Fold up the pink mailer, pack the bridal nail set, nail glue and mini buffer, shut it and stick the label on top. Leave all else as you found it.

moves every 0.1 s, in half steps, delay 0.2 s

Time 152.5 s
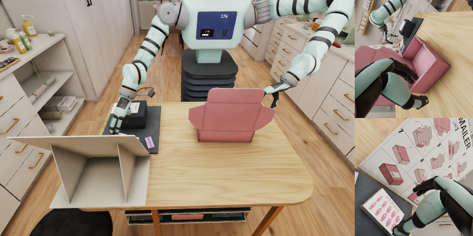C540 R446619381478598499471493405076t513495604i517584606m503583605e447602472 L588613404495597475600507507038t513486604i518436605m503435605e649522455

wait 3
R500498500
hold
R502496502
hold
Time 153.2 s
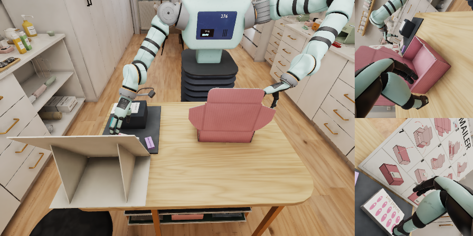C540 R446619380478598499471493405076t513495604i517584606m503583605e448602472 L588613404495597475600507507038t513486604i518436605m503435605e649522455

hold
R500530502
R500562502500502500500
R498562502
R500548502
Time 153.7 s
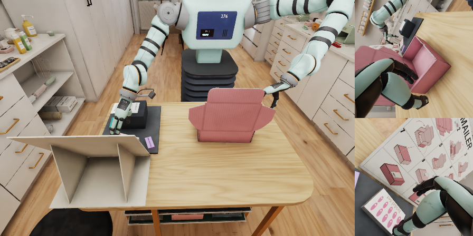C540 R446624380478598499470493405076t513495604i517584606m503583605e448604473 L588613404495597475600507507038t513486604i518436605m503435605e649522455

R500538502
R500532502t500504500i500498500m500497500
R500518502t500509500i500492500m500491500
Rt500513500i500489500m500488500
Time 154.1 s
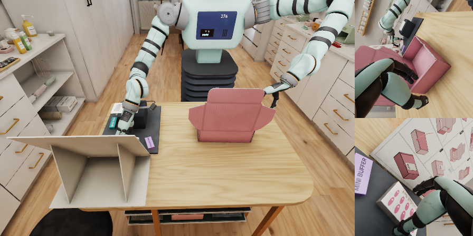C540 R446635380478598500470493405076t513495604i517584606m503583605e449605475 L588613404495597475600507507038t513486604i518436605m503435605e649522455

Rt500513500i500490499m500488500
Rt500507500i500491499m500495500
Rt500501500i500496500m500500501
Rt500507500i500498500m500499500
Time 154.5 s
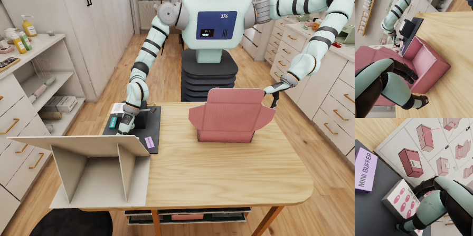C540 R446637380478598500470493405055t513504604i517572605m504572605e449605475 L588613405495597475600507507038t513486604i518436605m503435605e649522455

Rt501516499i500494500m500496499
Rt502525497i500488499m500492498
Rt502525497i500486499
R500494502t502525497i500485499m500491499
R500478502
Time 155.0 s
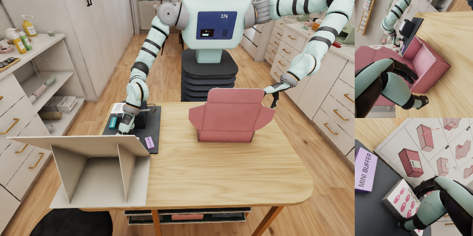C540 R446637380478598500470493405053t512506604i518571605m503572605e449605475 L588613405495597475600507507038t513486604i518436605m503435605e649522455

R500460502
R502442502
R502430502
R500422502
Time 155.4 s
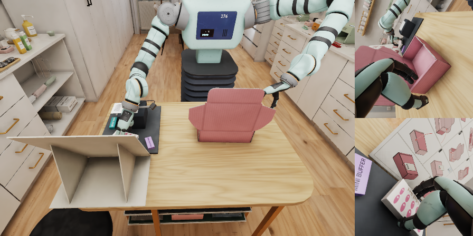C540 R446627380478598499470493405052t513506604i518571605m503572605e448604474 L588613404495597475600507507038t513486604i518436605m503435605e649522455

R500422502e496480476
R500450502
R500480502
hold
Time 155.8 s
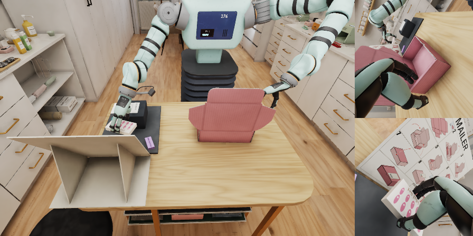C540 R446615380478598499470493405052t513506604i518571605m503572605e448601470 L588613404495597475600507507038t513486604i518436605m503435605e649522455

hold
R533490517500478500500
R565484532500456500500
R579488537500446500500
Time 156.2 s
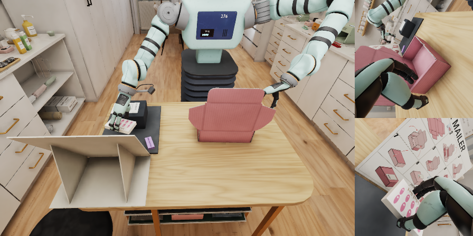C540 R451614382478598497481493402052t513506604i518571605m503572605e448602472 L588613404495597475600507507038t513486604i518436605m503435605e649522455

R585496540500440500500
R587500542500438500500
R587500542500438498500
R589500542502436498500
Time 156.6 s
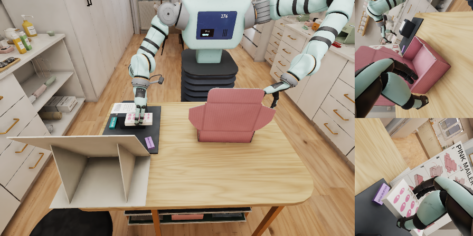C540 R467613390480597488520492402052t513506604i518571605m503572605e445604478 L588613405495597475600507507038t513486604i518436605m503435605e649522455

R589500540502438498500
R589500536500440498500
R591500534500442498500
R594500528500448498500e522502478
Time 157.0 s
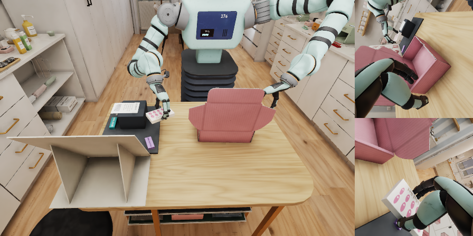C540 R487614398488597481562493422052t513506604i518571605m503572605e443604479 L588613404495597475600507507038t513486604i518436605m503435605e649522455

R597500520500452500500e533504467
R601500511500458500500e542500459
R604500505502462498500e550500454
R606500503502466498500e558498453
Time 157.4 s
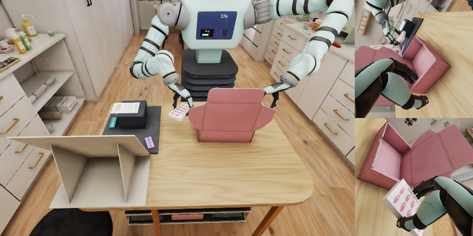C540 R508615402495597478586493449052t513506604i518571605m503572605e450604473 L588613404495597475600507507038t513486604i518436605m503435605e649522455

R606500501500468498500e562496453
R606498499498468498500e566492456
R604500499500468500500e570490458
R604500499500468500500
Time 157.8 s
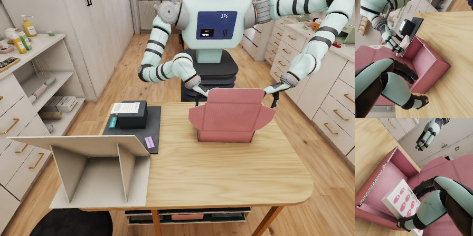C540 R532615401501598478596493473052t513506604i518571605m503572605e463603463 L588613404495597475600507507038t513486604i518436605m503435605e649522455

R600506499498470498500
R582524501498476498500
R558546501500482500500
R530568501
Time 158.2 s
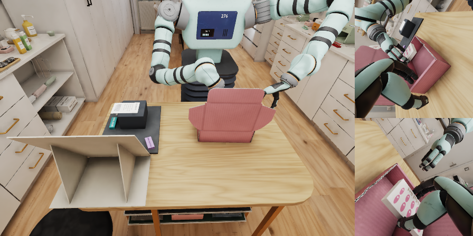C540 R554619400505598479600493494052t513506604i518571605m503572605e478601456 L589613404495597475600507507038t513486604i518436605m503435605e649522455

R510580503498498498500e505516516
R500570502e495512514
R496550502t501519498i499488499m500493499
R496526502t500506500i500496500m500498500
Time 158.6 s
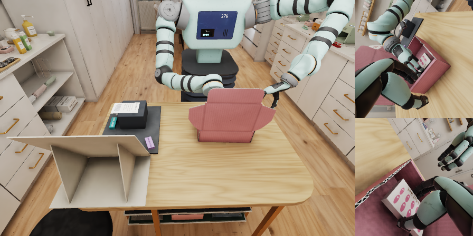C540 R558634400507598479600493499052t513506604i518571605m503572605e481603458 L589613404495597475600507507038t513486604i518436605m503435605e649522455

Rt500499500i500501500m500501500
Rt500499500i500501500
Rt500499500i500502500m500502500
Rt500498500i500502500m500503500
Rt500494500i500506500m500506500
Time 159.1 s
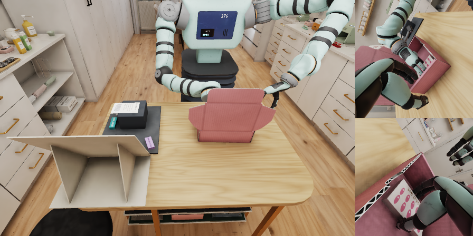C540 R558638400507597479600493498057t512504604i518573605m503574605e481604459 L589613404495597475600507507038t513486604i518436605m503435605e649522455

Rt500494500i500506500
Rt501494500i500504500
Rt501498500
Rt500501500
hold
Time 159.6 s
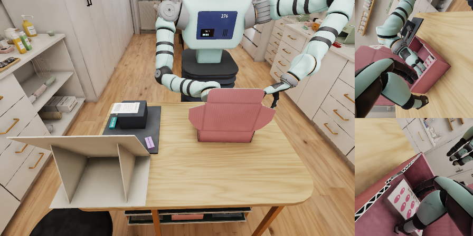C540 R558638400507597479600493498066t513500604i518579605m503579605e481604459 L589613404495597475600507507038t513486604i518436605m503435605e649522455

Rt500502500
Rt500502500
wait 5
Rt500501501
hold
hold
hold
R496466504
R496432504
R490414505t500499499
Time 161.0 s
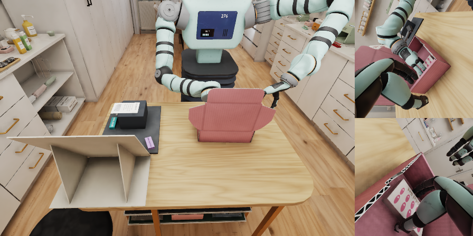C540 R558635400507597479600493498066t513500605i518579605m503579605e480603458 L589613404495597475600507507038t513486604i518436605m503435605e649522455

R479410508500504500500t500495499i500504500m500504500
R453430508500514500500t500490498i500507500m500510500
R427454506500522500500t500490499i500508500m500510500e447500511
R409472506502530500500i500506499e437508527
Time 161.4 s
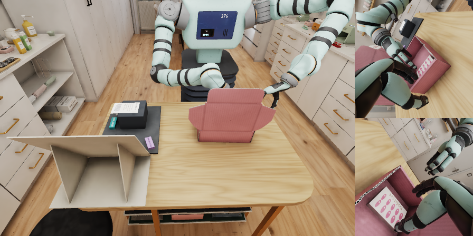C540 R550617401505597477599493491077t513495604i518585606m503585606e473599455 L589613404495597475600507507038t513486604i518436605m503435605e649522455

R397484507502534500500i500503499e429510534
R393490507500536500500e428508540
R395490505500536500500e432504542
R395488505502534500500e436498543
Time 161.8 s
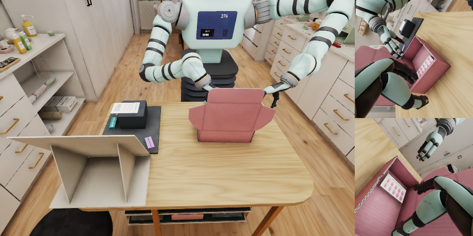C540 R531614402500597477595492469080t513490603i518589604m503589605e458601462 L588613404495597475600507507038t513486604i518436605m503435605e649523455

R395490507502534500500e438496545
R393490507502536498500e440494547
R393490505504534496500e444490547
R393492505504532496500e448488548
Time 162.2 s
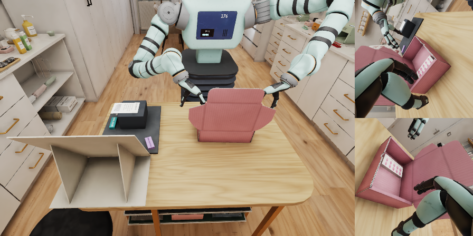C540 R507612403496598479583492445080t513490603i518589604m503590605e444600473 L588613404495597475600507507038t513486604i518436605m503435605e649523455

R393492505506530495500e451486550
R393492507509528491500e456484548
R393492507509528487500e460482547
R393494505511528487500e464480543
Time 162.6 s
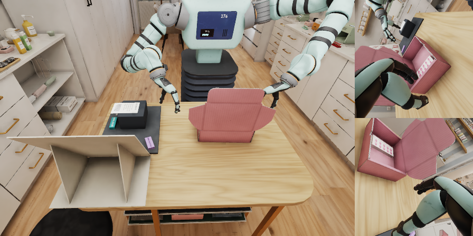C540 R484610405497599485568491427080t513490603i518589604m503590605e433597484 L588613404495597475600507507038t513486604i518436605m503435605e649522455

R393494505511526487500e469478537
R395494505511526485500e473480534
R395494507511526485500e475480530
R395492507511526487500e478480524
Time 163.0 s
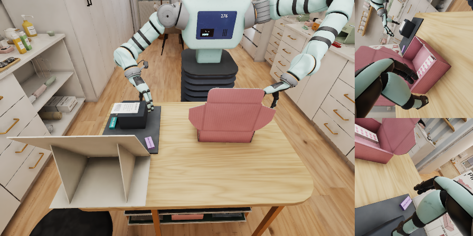C540 R460609406507599493550490414080t513490603i518589604m503590605e426593494 L588613405495597475600507507038t513486604i518436605m503435605e649523455

R395492507511526487500e481478516
R395494505509526485500e483478511
R395494505509526485500e486478505
R399498507511524487500e488478497
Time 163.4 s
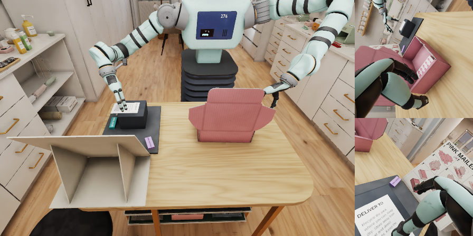C540 R436608407519598499531493405080t513490603i518589604m503590605e421588499 L588613404495597475600507507038t513486604i518436605m503435605e649523455

R409506506511522489500e493484493
R438532503506514495500
R468554501502506498500
R490538501
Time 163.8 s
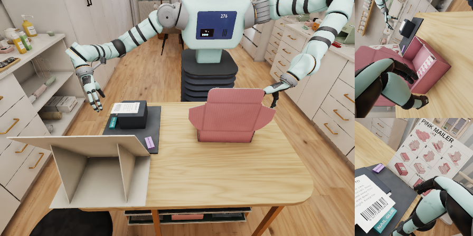C540 R417612408528596502516497401080t513490603i518589604m503590605e420585498 L588613405495597475600507507038t513486604i518436605m503435605e649523455

R500512502
hold
hold
hold
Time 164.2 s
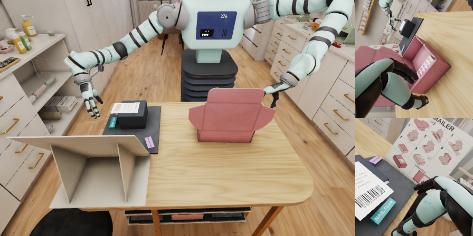C540 R415617408528596502515498401080t513490603i518589604m503590605e421588498 L588613404495597475600507507038t513486604i518436605m503435605e649523455

hold
hold
R504496500
hold
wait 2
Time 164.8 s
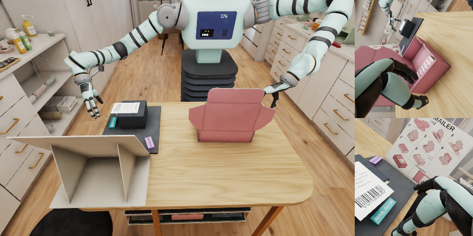C540 R416617408528596502515498401080t513490603i518589604m503590605e421588497 L588613404495597475600507507038t513486604i518436605m503435605e649523455

R520530504500504498500
R538564503500508496500
R540566503500508496500
R534556503500506496500
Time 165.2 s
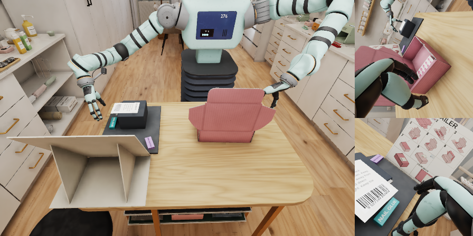C540 R420624408530596501512498401080t513490603i518589604m503590605e423592499 L588613404495597475600507507038t513486604i518436605m503435605e649523455

R528546504
R520534504t500502501i500497501m500497500
R512518503t500507501i500492501m500492500
Rt500511501i500489501m500488500
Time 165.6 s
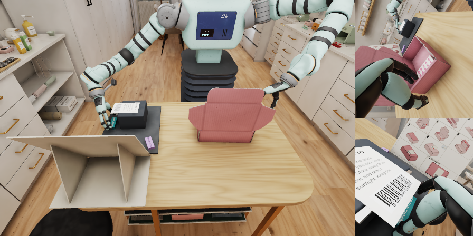C540 R426636408531595501509498400080t513490603i518589604m503589605e428598501 L588613404495597475600507507038t513486604i518436605m503435605e649523455

Rt500512501i500488500m500488500
Ri500496500m500495500
Rt500497500i500501500m500501500
Rt500504501i500495501m500498500
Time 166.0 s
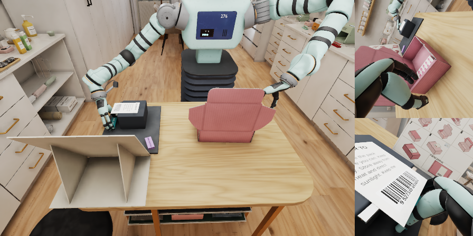C540 R426637408531595501509498400067t513498606i518578605m503578605e428599501 L588613404495597475600507507038t513486604i518436605m503435605e649523455

Rt500513502i500488501m500494500
R500494502t501523501i500484500m500491499
R496478502
R490460501i499486500e491488493
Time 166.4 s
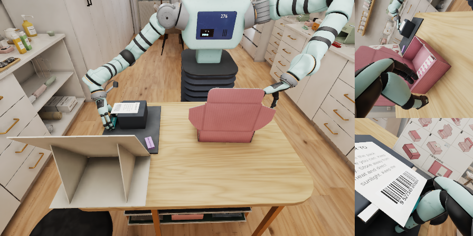C540 R426636408531595501509498400065t512499606i518577606m503578605e428598501 L588613404495597475600507507038t513486604i518436605m503435605e649523455

R480450500
R474446500
R476440500
R478434500
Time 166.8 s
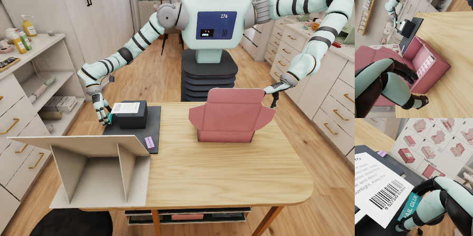C540 R422627408531595501509498400064t513500606i518576606m503577605e425594500 L588613404495597475600507507038t513486604i518436605m503435605e649523455

R486422501
R494420501
R500448502
R502480502
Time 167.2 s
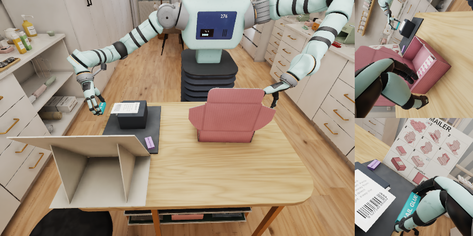C540 R418610407531595501509498400064t513500606i517576606m503577605e419585499 L588613404495597475600507507038t513486604i518436605m503435605e649523455

hold
hold
R546498500500502500500e508514503
R592498500500504500500e511522509
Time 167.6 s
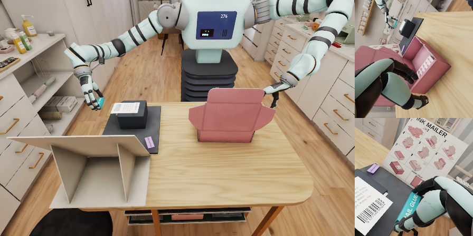C540 R419609407531595501509498400064t513500606i517576606m503577605e419584499 L588613404495597475600507507038t513486604i518436605m503435605e649523455

R608498499500504500500t499520501e511520507
R610498500498504500500e512518497
R608498499e513518491
R606498499500504498500e514518481
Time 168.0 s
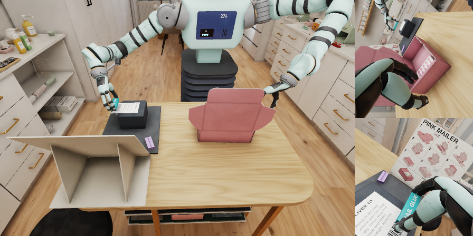C540 R443610407531595499505498400064t512500606i517576606m503577605e421589500 L588613405495597475600507507038t513486604i518436605m503435605e649522455

R607498497500504498500e518518473
R607498497500504500500e523520468
R606498499500504500500e527522462
R606498499e532524457
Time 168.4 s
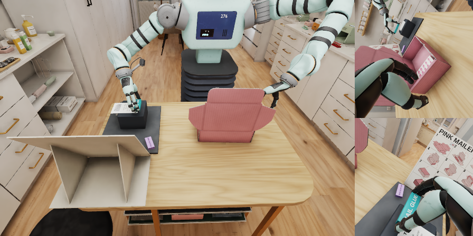C540 R464610406530595499502498400064t511500606i517576606m503577605e425592495 L588613404495597475600507507038t513486604i518436605m503435605e649522455

R606498499498502498500t502519501e538524451
R606500499498504498500e547526450
R607502497e555526447
R605502497e561524445
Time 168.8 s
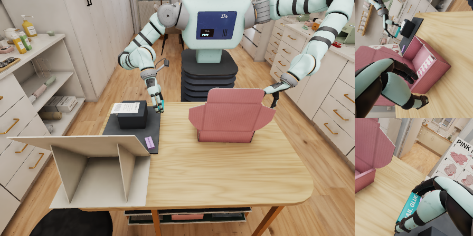C540 R488611405531595498499498400064t512500606i517576606m503577605e433598485 L588613404495597475600507507038t513486604i518436605m503435605e649522455

R605502497500500500500e567524448
R605504497
R605506497
R605506497
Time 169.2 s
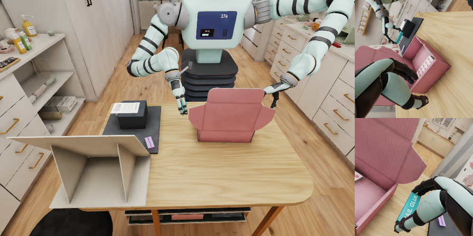C540 R511612404531595498499498400064t512499606i517576606m503577605e448603473 L588613404495597475600507507038t513486604i518436605m503435605e649522455

R603506497
R597514498
R579534497
R556554497
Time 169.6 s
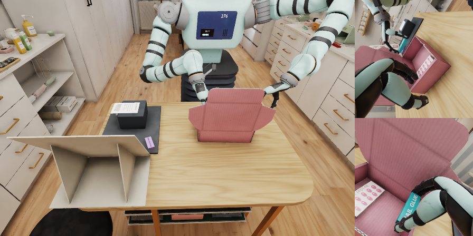C540 R534615402530595498499498400064t512499606i517576606m503577605e465606465 L588613404495597475600507507038t513486604i518436605m503435605e649522455

R534574497
R516584497
R504570498e495508514
R498550500t500515501i500490500m500495500e493504507
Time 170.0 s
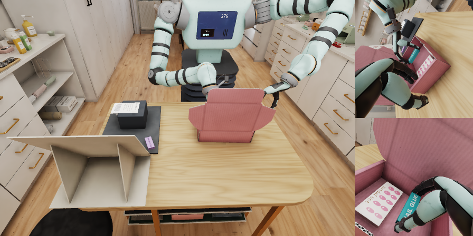C540 R544631401530595498499498400064t512499606i517576606m503577605e471609467 L589613404495597475600507507038t513486604i518436605m503435605e649522455

R496526502t500505501i500497500m500498500e495502506
Rt500499500i500501500m500501500e498500502
Rt500499500i500501500m500501500
Rt500499500i500502500m500502500
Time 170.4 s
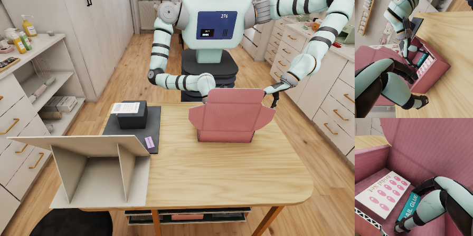C540 R544638401531595498499498400067t512498605i518577606m503577605e471610468 L588613404495597475600507507038t513486604i518436605m503435605e649522455

Rt500499500i500502500m500502500
Rm500502500
hold
Rt500499500i500503500m500504500
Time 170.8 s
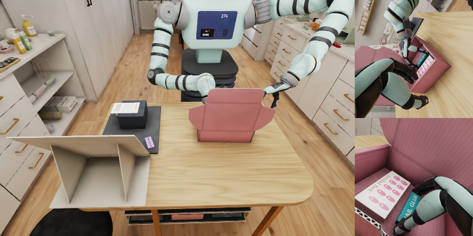C540 R544638401531595498499498400071t512496605i518580606m503580605e470610468 L588613404495597475600507507038t513486604i518436605m503435605e649522455

Ri500504500m500504500
Rm500504500
Rt501499500i500502500
hold
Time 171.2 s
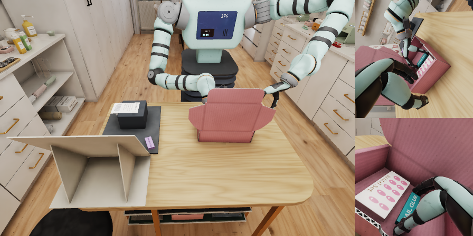C540 R544638401531595498499498400077t512495605i518584606m503585605e470610468 L588613404495597475600507507038t513486604i518436605m503435605e649522455

hold
hold
R498498502
R496498502
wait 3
R498464504
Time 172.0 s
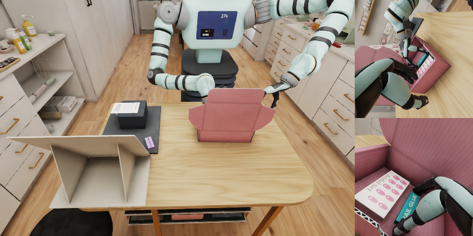C540 R544638401531595498499498400077t513494605i518584606m503585605e470610469 L588613404495597475600507507038t513486604i518436605m503435605e649522455

R492430505
R481414506500502500500
R469412507e488484481
R447428507
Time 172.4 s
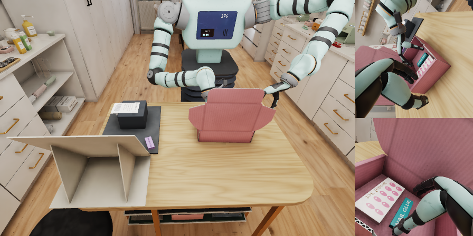C540 R542626402531595497498498400077t513494605i518584606m503585605e470609467 L589613404495597475600507507038t513486604i518436605m503435605e649522455

R425450508
R409470508
R397484509
R393488507
